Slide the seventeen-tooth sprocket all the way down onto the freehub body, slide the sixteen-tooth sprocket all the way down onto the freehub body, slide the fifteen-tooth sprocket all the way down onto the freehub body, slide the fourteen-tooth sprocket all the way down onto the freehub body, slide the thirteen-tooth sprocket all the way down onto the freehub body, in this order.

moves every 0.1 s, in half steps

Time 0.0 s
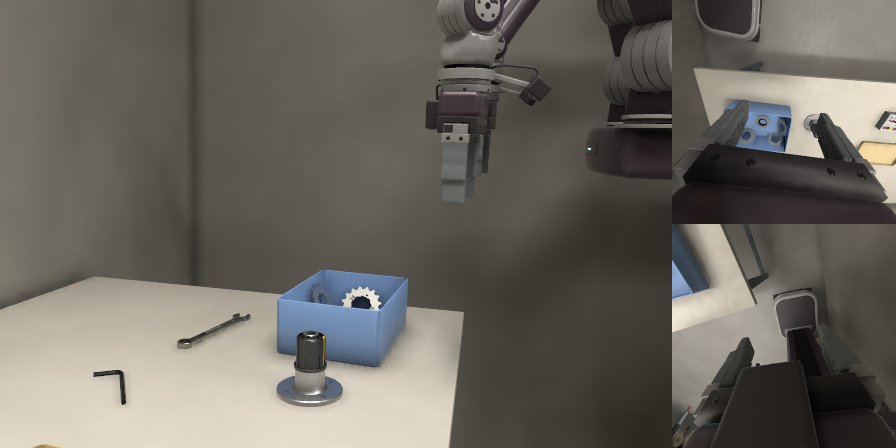C508 R566515529500600499535501594094e611408548 L540519442501600501465501407094e578405458

R503498501 L503498501
R503504501 L503504501
R503518501e499520498 L503518501e499520498
R504536502e500536500 L504534502e500536500
R504544502e500546500 L504544502e500544500
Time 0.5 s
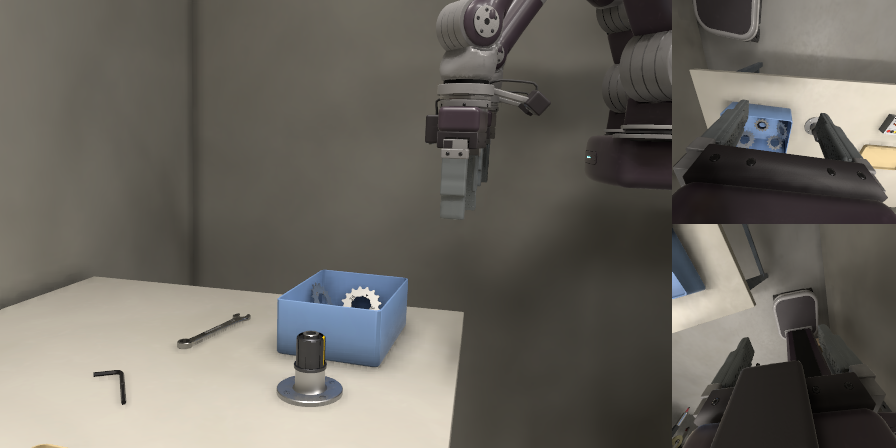C508 R566521529500600499535500594094e611412548 L540524442501600501465501406094e577409458

R501542502e500542500 L501540502e500542500
R503534501e503540501 L501534502e503540501
R504518502e504524502 L503518501e504524502
hold
hold
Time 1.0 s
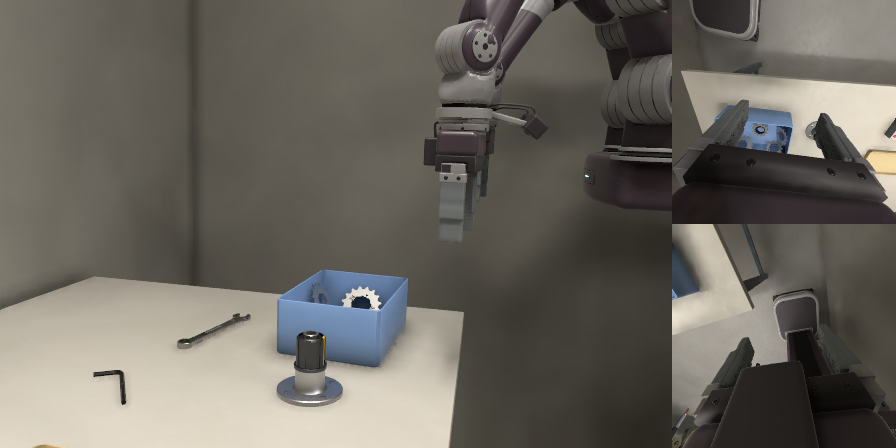C508 R566526529500600499535501594094e612420548 L540530442501600501465501407094e578417458

R503500501
L501498502
hold
L493500512501500502500
L480506525504498502500
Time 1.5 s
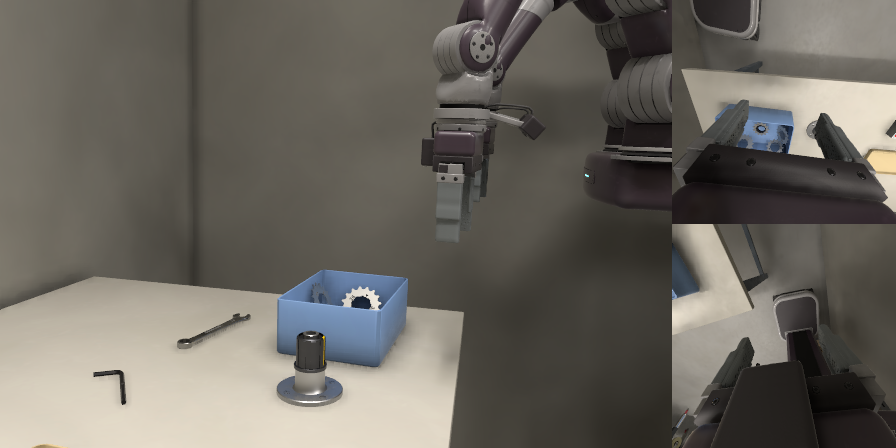C508 R566527529500600499535501594094e611420548 L538531443500600501465501406094e577417458

L457512544506498501500
L436518560507496503489
L420522578510496505500
L411526586513494506492
L408528590514494507500
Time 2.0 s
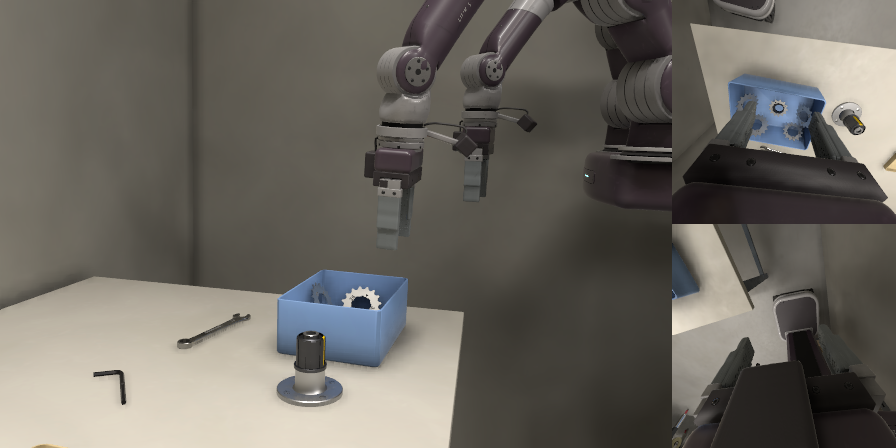C508 R566527529500600499535501594094e611420548 L519537462498600509469508405075e566425464

L408532590514494507500
L413536587512496507500
L421542580512496507500
L442540561509496506500
L466534536506498506500
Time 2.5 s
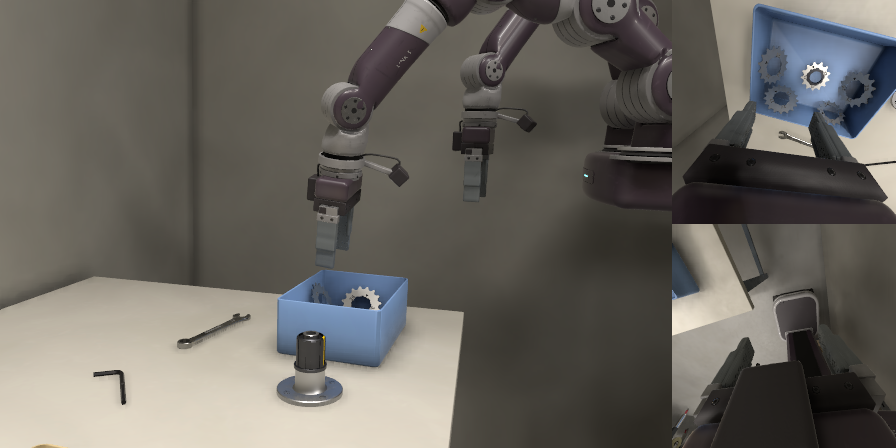C508 R566527529500600499535501594094e611420548 L499548481494598518472515405075e553441473

L486524519
L497512507
L501504502
hold
hold
hold
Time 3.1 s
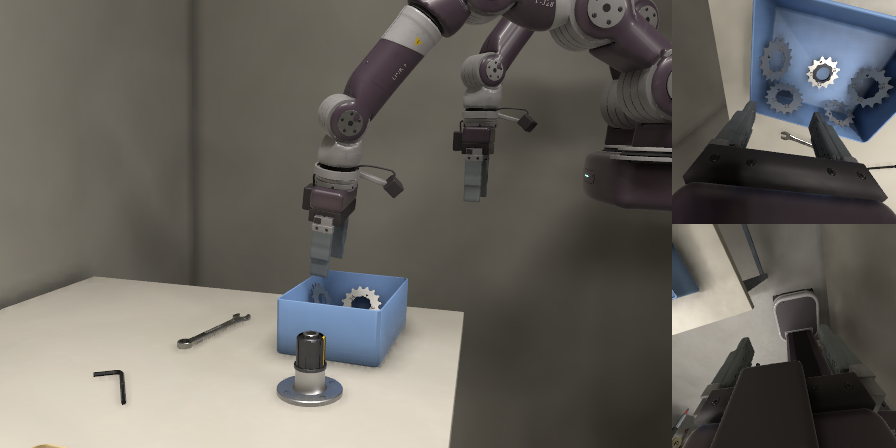C508 R566527529500600499535501594094e611420548 L498551482493598519472516405075e551445473

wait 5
L504496502
hold
L504496502
hold
hold
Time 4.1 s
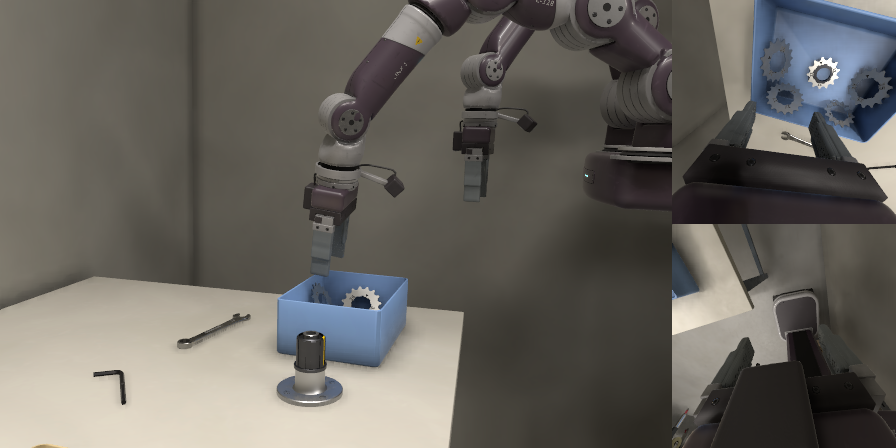C508 R566527529500600499535501594094e611420548 L498550483493598519472516405075e551444474

L501506502
L501518502502500499495
L500528504
L499534506
L500538507
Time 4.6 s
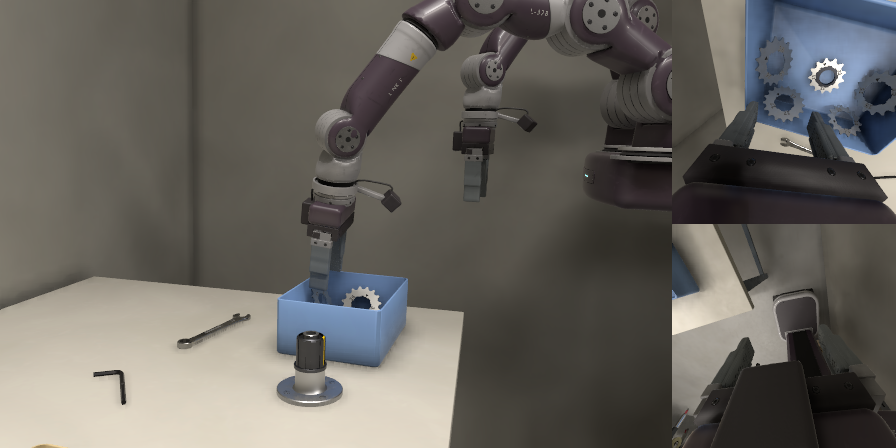C508 R566527529500600499535501594094e611420548 L497557483494598520472517406070e549449474

L500538507
L500534507
L500528507
L500514504
hold
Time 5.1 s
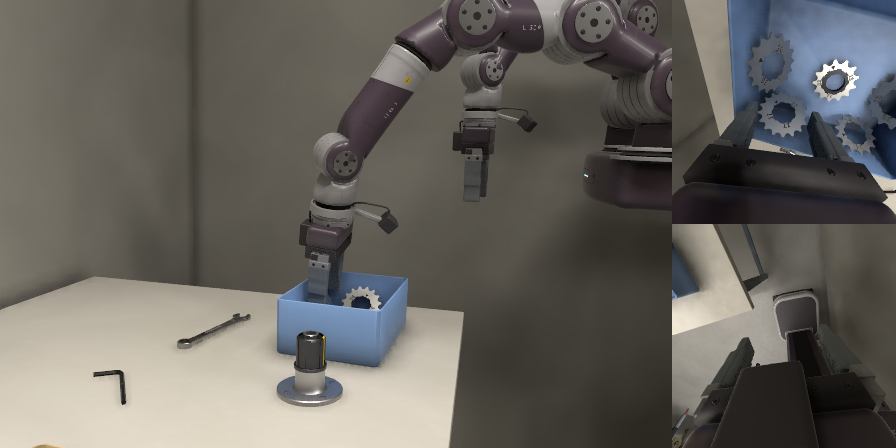C508 R566527529500600499535501594094e611420548 L497565485494598520472517406070e547456474

L503498501500500500500
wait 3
L501496502
hold
L501498502
L501498502500500500483
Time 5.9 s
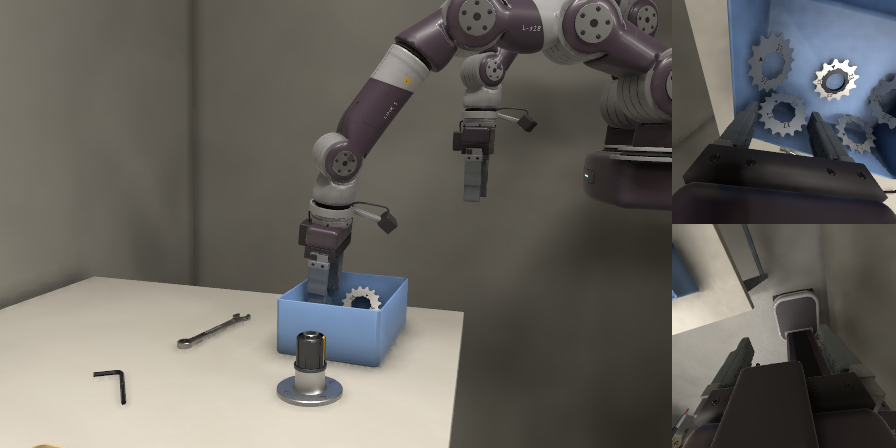C508 R566527529500600499535501594094e611420548 L496565485494598520472517406070e546456474

hold
hold
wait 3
L506480494498502501500
L511460484494506502500
L513446465486516500500
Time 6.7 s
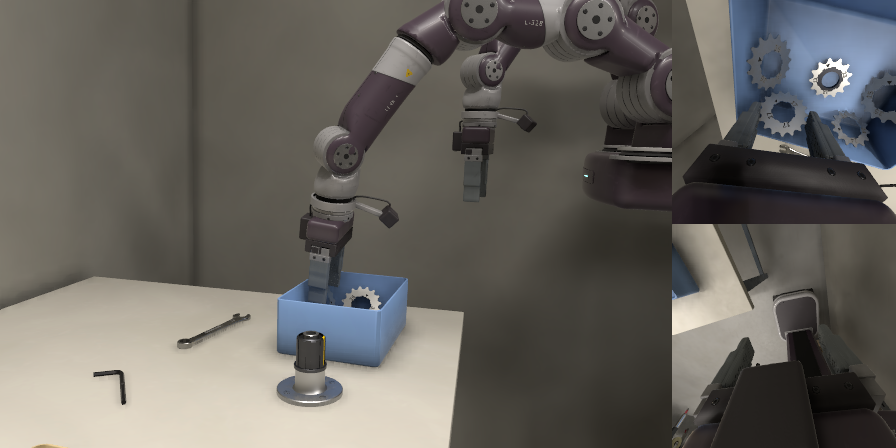C508 R566527529500600499535501594094e611420548 L497561483493598518470515406064e548453474

L514442448476528499500
L512448437466540496500
L511458433460548493500
L509466430457554492500
L507470429454556492500
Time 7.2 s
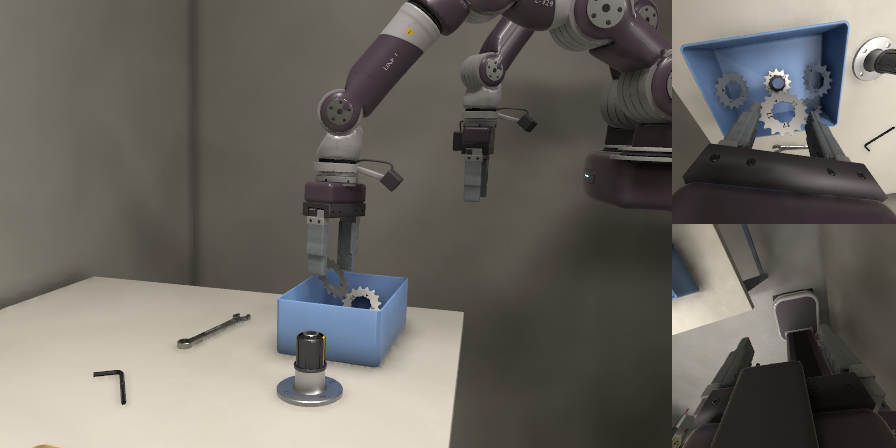C508 R566527529500600499535501594094e611420548 L500549467498600491437492423064e551444474

L505474430453556490500
L503478431453554490500
L500486431454554487500
L498492430452552485500
L495498429451550484500
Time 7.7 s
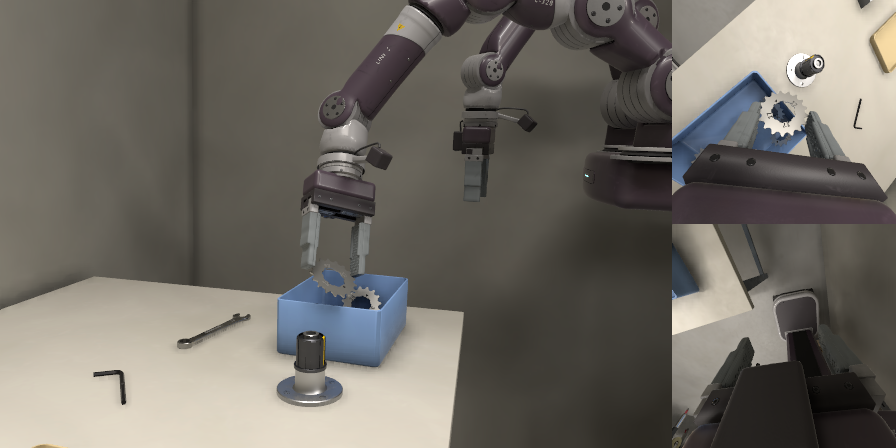C508 R566527529500600499535501594094e611420548 L500546450496590458409479465064e551444476

L493504431452550481500
L492508432452550481500
L490512433452550481500
L490514440456546483500
L491518449462540486500
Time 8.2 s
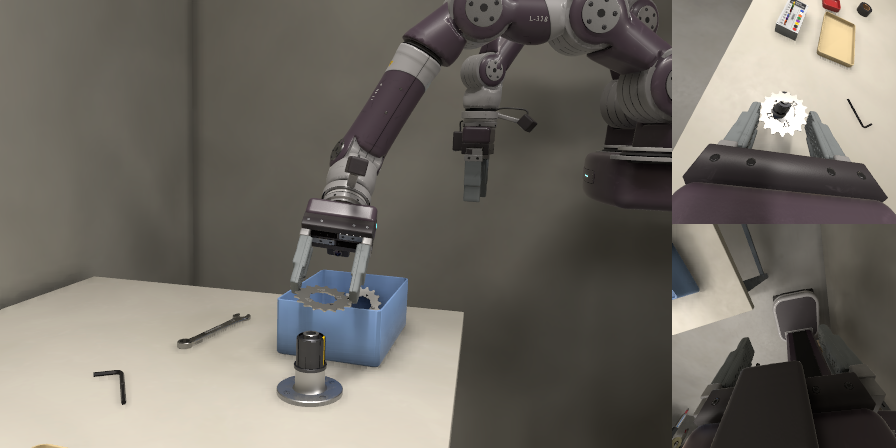C508 R566527529500600499535501594094e611420548 L497549430481566427402494520064e548454474

L494522466474530489500
L498520482484516494500
L500514493492508498500
L502506499
hold
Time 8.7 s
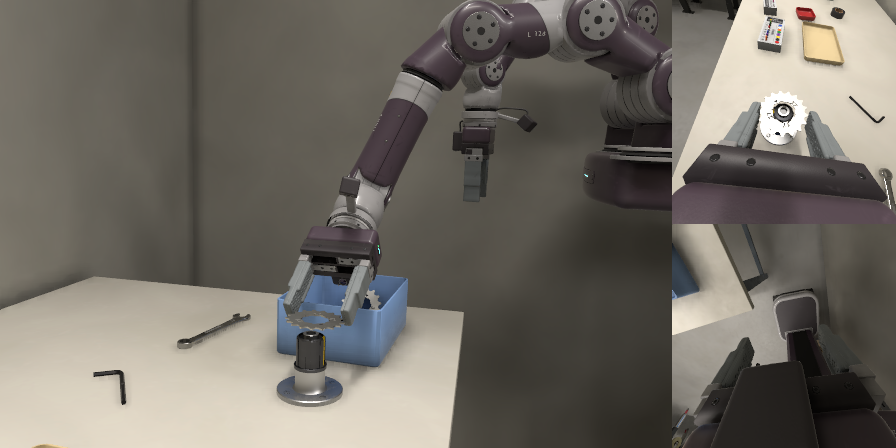C508 R566527529500600499535501594094e611420548 L496554424474557422406503534064e547462472

hold
L503498501
hold
L503498501
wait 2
L501502497499498498500
L497506492499496498500
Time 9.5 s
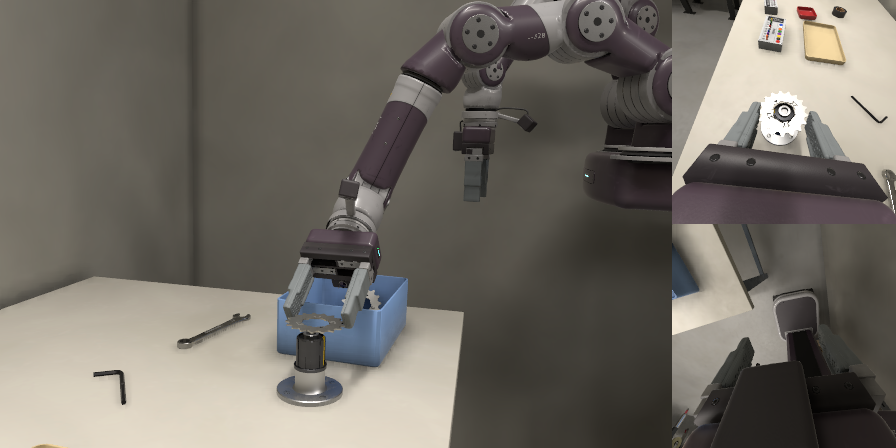C508 R566527529500600499535501594094e611420548 L496555424475557422406504533064e547462472

L497510492
L498510494
L501508497
L503504501
hold
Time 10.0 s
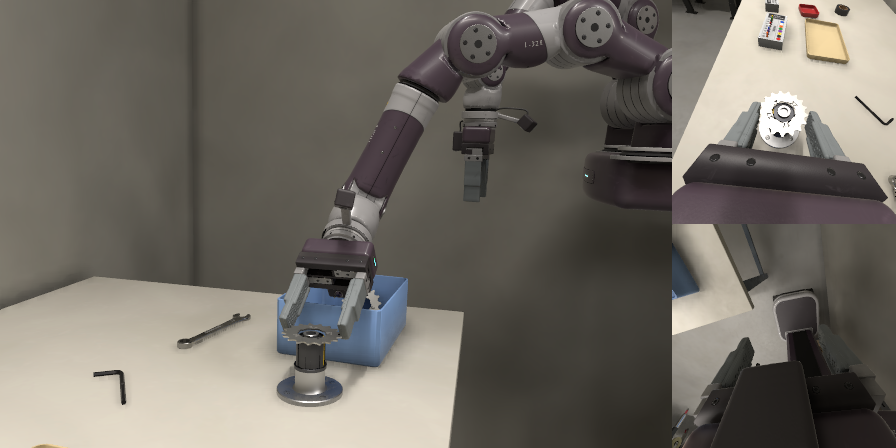C508 R566527529500600499535501594094e611420548 L495557422475557422406504533064e546466471

hold
L503498501
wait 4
L503498501
hold
hold
hold
L501500502
hold
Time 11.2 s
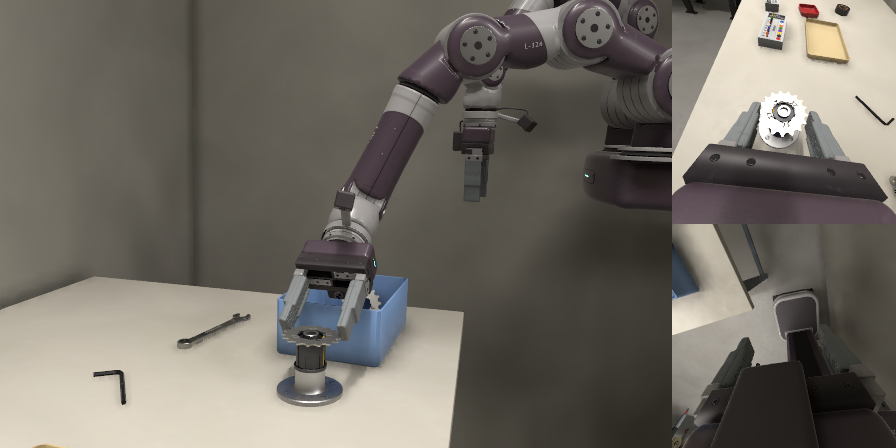C508 R566527529500600499535501594094e611420548 L495558422475557421406504533064e546466471

hold
hold
L501496502
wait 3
L501498502
hold
L501500502500500500500
hold
L501500502500500500500
hold
hold
L501498502
hold
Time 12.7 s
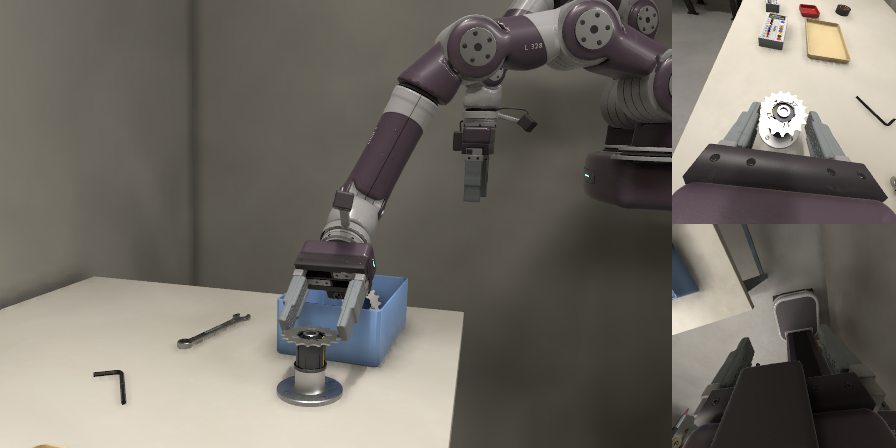C508 R566527529500600499535501594094e611420548 L495558422476557421405505532064e546467471

hold
hold
L501498502500500500510
hold
L503498501500500500506
hold
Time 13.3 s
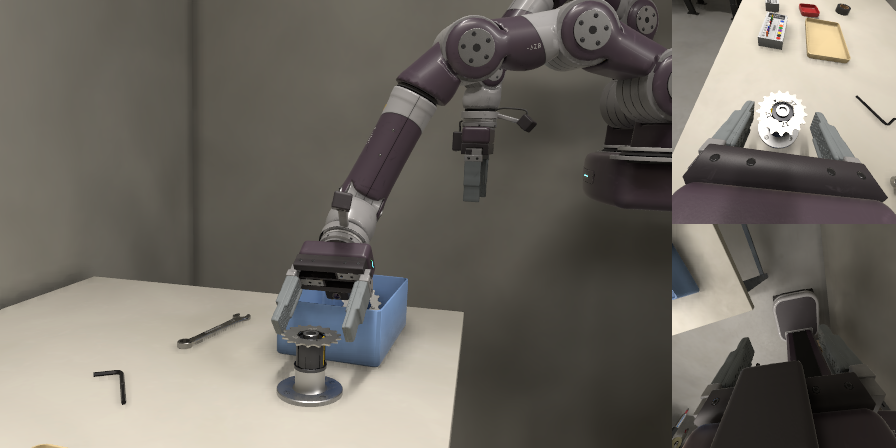C508 R566527529500600499535501594094e611420548 L494558422476557421405505532080e546467471

hold
hold
hold
hold
L502498499508494509503
L503498498520488516500
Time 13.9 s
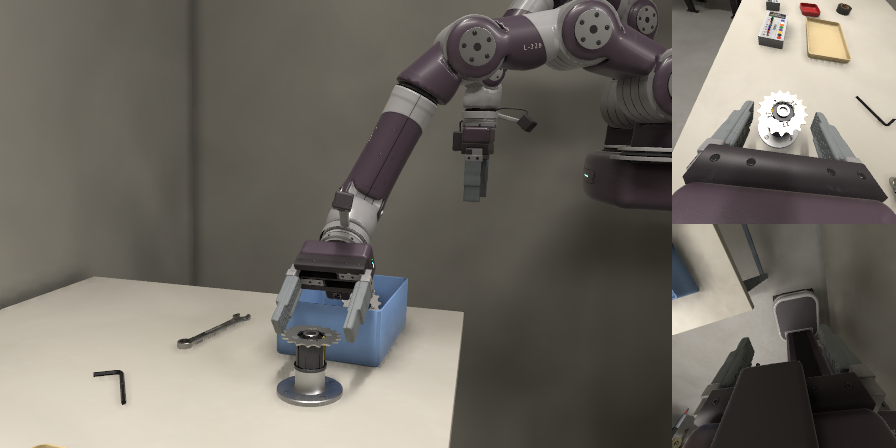C508 R566527529500600499535501594094e611420548 L494558422476558422405502531083e546466471

L502498496532480524500
L502496496544472531500
L503498493551464531500
L503498493556460531500
L502500496559456529500
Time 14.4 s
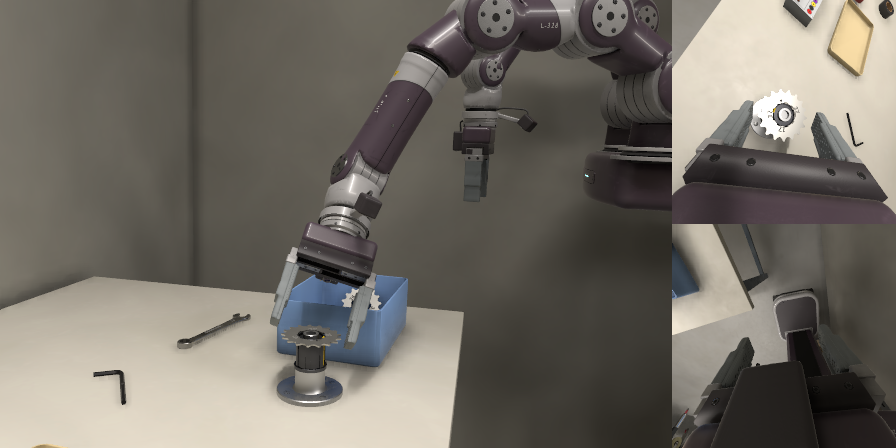C508 R566527529500600499535501594094e611420548 L494558421477579443405470497083e549458462

L502500496558452524500
L505502497558450520500
L505502497557448515500
L506504498556444509500
L504506502554444506500
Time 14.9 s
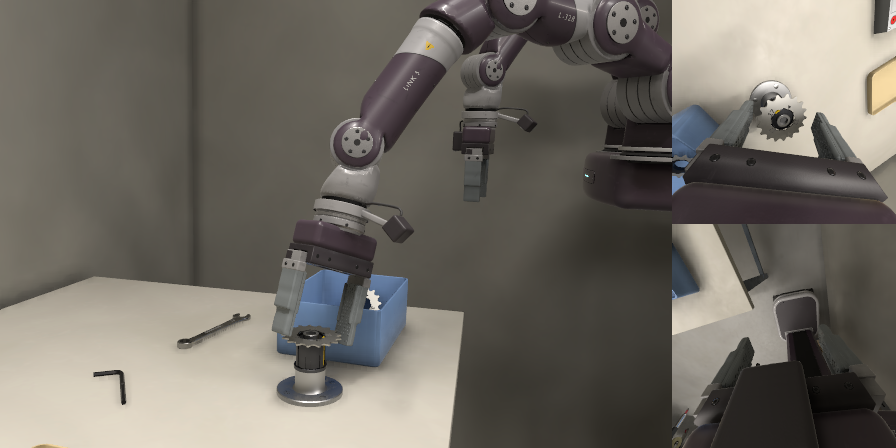C508 R566527529500600499535501594094e611420548 L494559420482596478427472438083e551454450

L503504505549448502500
L503502505542452499500
L503502505532462498500
L503500505522474498500
L504498502512488500500
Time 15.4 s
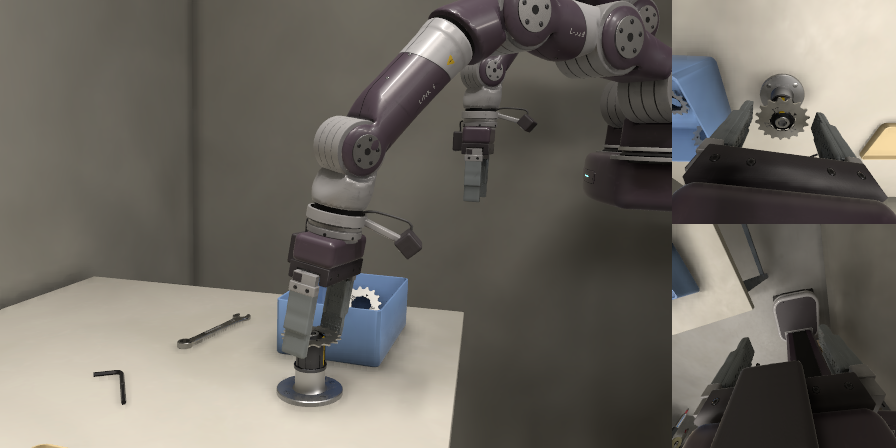C508 R566527529500600499535501594094e611420548 L494560420485599504456497410083e552460442

L504498502
hold
L504498502500500500500
hold
hold
L499496503
